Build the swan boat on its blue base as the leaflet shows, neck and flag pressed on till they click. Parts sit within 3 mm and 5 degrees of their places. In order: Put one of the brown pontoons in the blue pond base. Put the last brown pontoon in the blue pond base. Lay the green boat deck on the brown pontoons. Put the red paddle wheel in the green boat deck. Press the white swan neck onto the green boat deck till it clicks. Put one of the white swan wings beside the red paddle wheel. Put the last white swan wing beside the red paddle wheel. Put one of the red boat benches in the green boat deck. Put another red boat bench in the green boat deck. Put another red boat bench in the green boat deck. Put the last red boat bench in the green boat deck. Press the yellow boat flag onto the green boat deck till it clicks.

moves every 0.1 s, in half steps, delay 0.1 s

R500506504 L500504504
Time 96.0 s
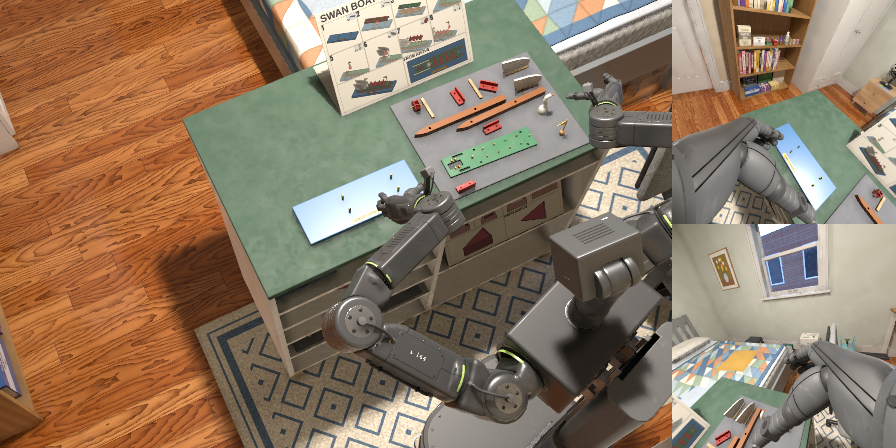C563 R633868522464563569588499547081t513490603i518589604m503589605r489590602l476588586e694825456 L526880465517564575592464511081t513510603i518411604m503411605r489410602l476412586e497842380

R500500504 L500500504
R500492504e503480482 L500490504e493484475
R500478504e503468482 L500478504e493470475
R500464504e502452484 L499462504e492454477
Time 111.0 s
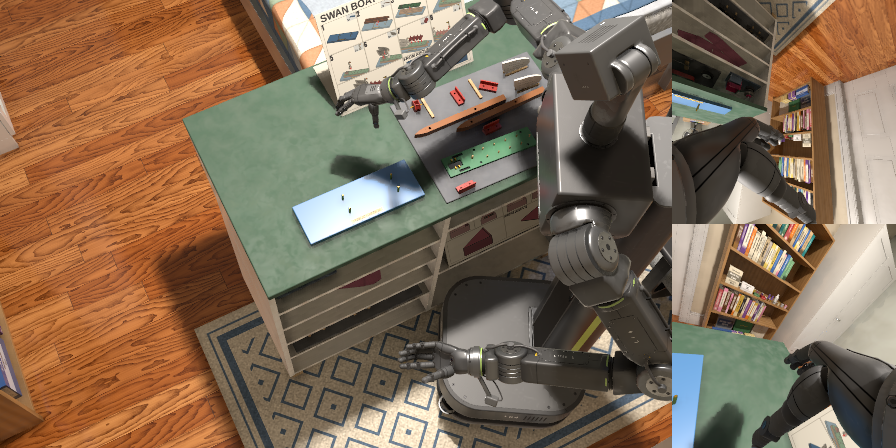C563 R503912535475596489407479529081t513490603i518589604m504590605r490583603l477586587e595854574 L529910373409472470540428444081t513510603i518411604m503410605r489410602l476412586e645875362

Rr501470456l504459461
Rr501492471
hold
Rr501500496
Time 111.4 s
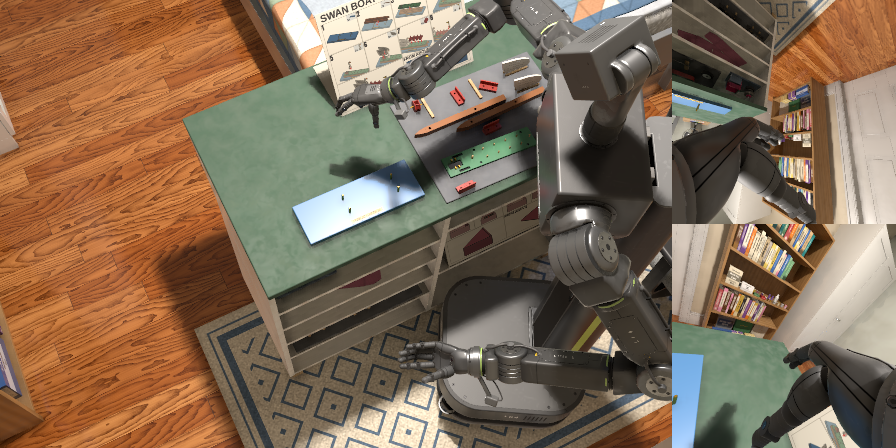C563 R503912535475596489407479529081t513490603i520589604m505590605r491534559l482532557e595854574 L529910373409472470540428444081t513510603i518411604m503410605r489410602l476412586e645875362

R504512501502502501500t500503501i500493501m500496500l501500497
R518516506505508504500t500509501i500488501m500490500r500500499
R536524512509516504500t500511501i500486500m500488500
R559532521515526506500t500512500i500488500m500488500
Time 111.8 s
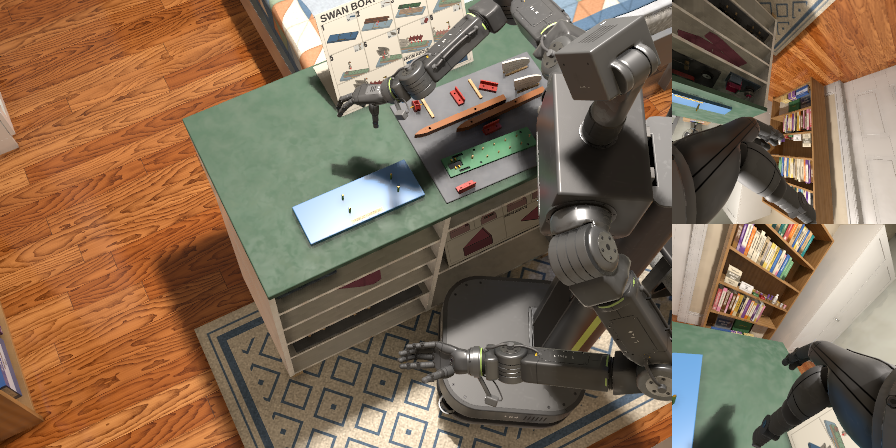C563 R503912535474596490407478530078t513493604i520582605m505585605r492534556l482532551e595854574 L529910373409472470540428444081t513510603i518411604m503410605r489410602l476412586e645875362

R575538526520532510500t500511500i500488500m500488500
R586542531525536511500t500512500i500494500m500488500
R591544532526538509500t500507500i500495500m500490500
R592548533525540506500t500504500i500496500m500495500
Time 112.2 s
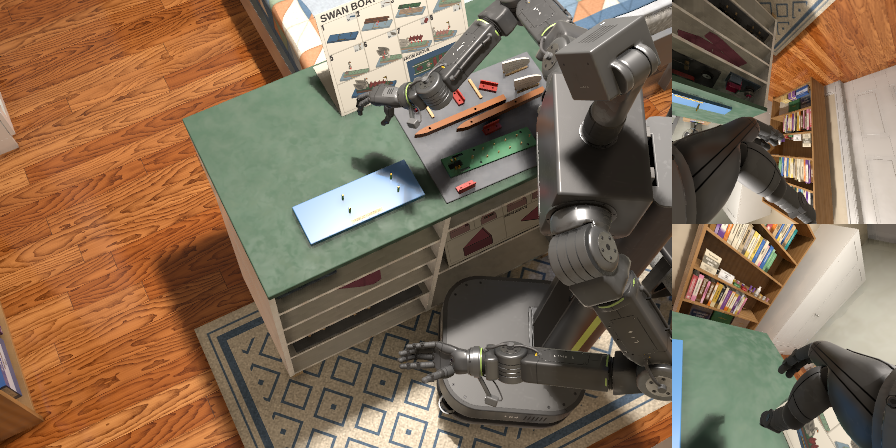C563 R514916540470595504414471542048t513508605i520567605m505569605r492534556l482532551e601856575 L529910373409472470540428444081t513510603i518411604m503410605r489410602l476412586e645875362

R591548532524540501500t500504500m500497500
R580548526519536494500e549554474
R571546525513534489500t500502500i500499500m500498500e588584451
R572548528507534483500t500509499i500495500m500495499r500500499l500500498e619604426
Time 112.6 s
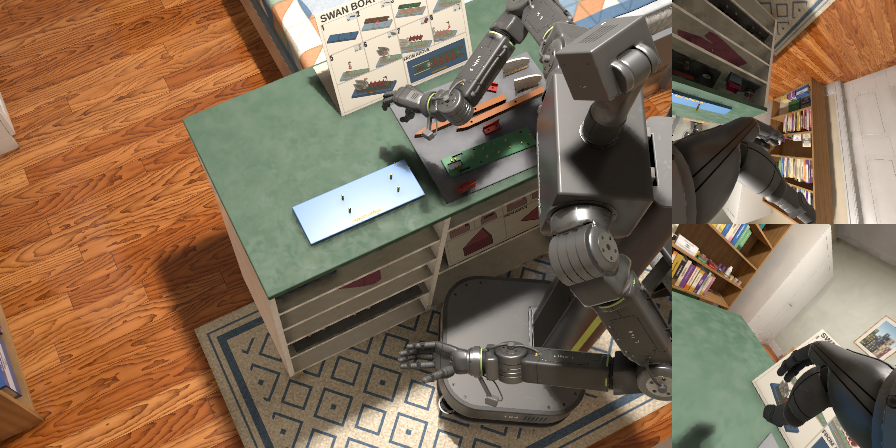C563 R528922545471593523425463555037t513514605i520563605m505563605r492534556l482532551e606860573 L529910373409472470540428444081t513510603i518411604m503410605r489410602l476412586e645875362

R576550536502536477500t500501500i501500500m500501500r500499500l500500499e627604405
R579554541498538472500i500501500m500502500r500499500e619598389
R576554541494536468500t500497500r500500501e602592374
R573556539489536467500i500501500e583588360
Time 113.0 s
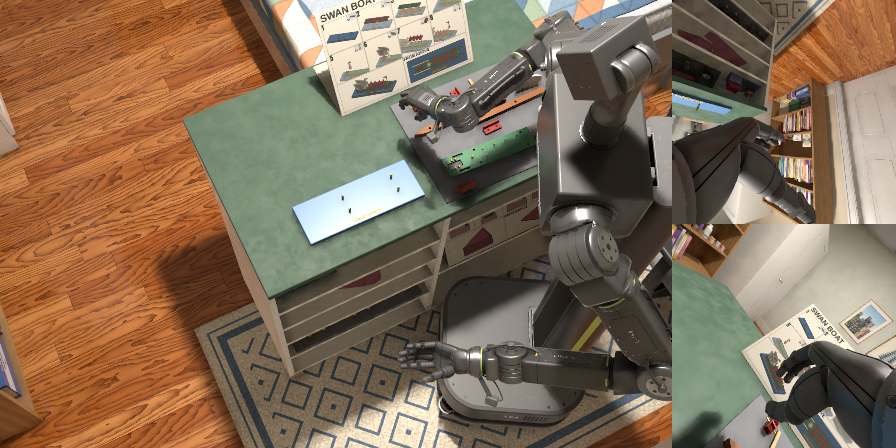C563 R539928550486595528433470568033t513517604i520562605m505563605r492533555l482532550e625876560 L530910373409472470540428444081t513510603i518411604m503410605r489410602l476412586e645875362

R569554538486536468500e560582348
R568556535485536469500e535576340
R570558534484536471500e511566337
R563560529485532474500e494552362
